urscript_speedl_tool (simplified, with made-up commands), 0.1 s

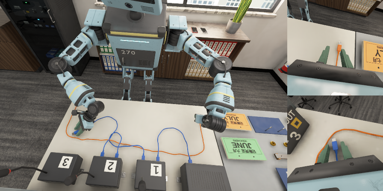R -373 773 351, -62 70 -35, -49 0 87, 36. L 380 725 438, 8 76 64, 99 -1 -12, 36. Base. Camera 789, 3 77 64, 100 -3 0

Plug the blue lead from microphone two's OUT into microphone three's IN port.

right: speedl(in_tool([0.000, 0.000, 0.000, 0.00, 0.00, 0.00]), a=5)
right: rq_move(255)
left: speedl(in_tool([0.000, 0.000, 0.000, 0.00, 0.00, 0.00]), a=5)
left: rq_move(172)
set_base([0.000, 0.000, 0.00])
